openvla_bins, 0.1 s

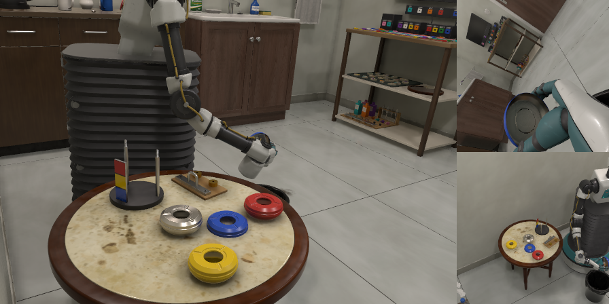R 121 -31 1567, -29 -42 86, 91 14 38, 92, tips 14 -7 124, 23 100 125, 6 99 126, -10 43 56, -22 42 51. Base. Camera 1030, 6 -92 -38

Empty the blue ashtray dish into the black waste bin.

129 127 126 143 133 145 204 128 128 128 128 128 128 128 128 128 128 128 128 128 128 128 128 128 128
